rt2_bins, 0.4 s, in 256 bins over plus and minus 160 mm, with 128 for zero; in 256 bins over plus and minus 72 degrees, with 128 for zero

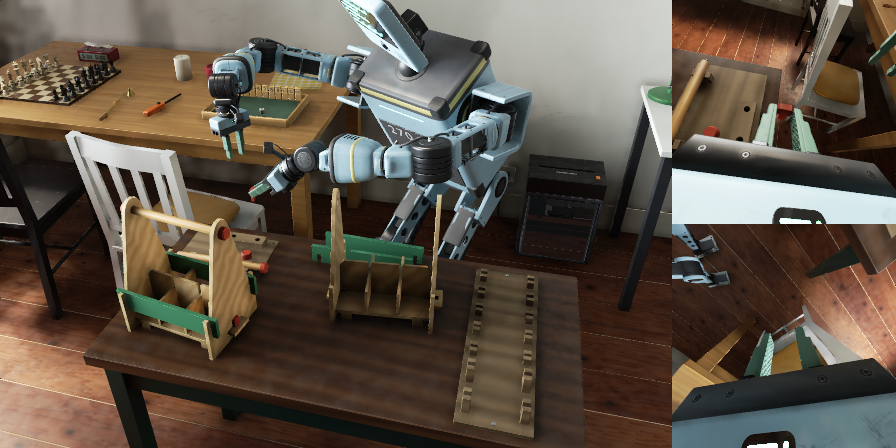R 528 -347 134, 0 9 -100, 100 1 0, 32. L 622 -124 134, 37 -70 -61, -89 -46 -1, 21. Base. Camera 1475 1100 1010, -57 -61 -56, -72 69 -2

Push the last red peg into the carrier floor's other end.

0 128 128 128 128 128 128 181 68 130 163 128 128 121 255 128 128 128
